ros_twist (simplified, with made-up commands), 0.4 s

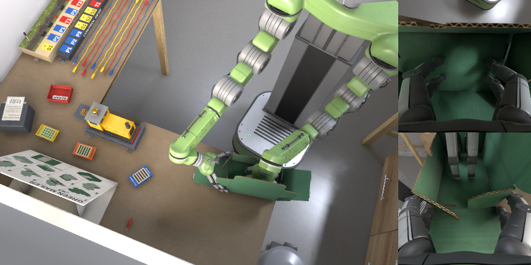R 598 -71 846, -29 76 -57, 93 36 0, 126, tips 18 -80 142, 18 80 142, -18 74 145, -18 -74 145. L 549 54 837, 0 0 -100, -36 93 0, 78, tips 18 47 147, 18 -47 147, -18 -47 146, -18 47 146. Base. Camera 1019 27 2281, -33 -19 -92, -55 84 2

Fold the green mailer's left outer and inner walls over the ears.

right_twist: {linear: {x: 0.000, y: -0.001, z: 0.006}, angular: {x: 0.13, y: 0.06, z: 0.01}}
right_gripper: {position: 0.126}
right_thumb: {thumb_x: -0.001, thumb_y: 0.004, thumb_z: 0.005}
right_index: {index_x: 0.000, index_y: -0.004, index_z: 0.005}
right_middle: {middle_x: 0.000, middle_y: 0.006, middle_z: 0.001}
right_ring: {ring_x: 0.000, ring_y: -0.002, ring_z: 0.002}
left_twist: {linear: {x: -0.001, y: -0.001, z: 0.006}, angular: {x: 0.00, y: 0.00, z: 0.00}}
left_gripper: {position: 0.083}
left_thumb: {thumb_x: 0.000, thumb_y: 0.000, thumb_z: 0.000}
left_index: {index_x: 0.000, index_y: -0.003, index_z: 0.000}
left_middle: {middle_x: 0.000, middle_y: 0.000, middle_z: 0.000}
left_ring: {ring_x: 0.000, ring_y: 0.000, ring_z: 0.000}
cmd_vel: {linear: {x: 0.000, y: 0.000}, angular: {z: 0.000}}
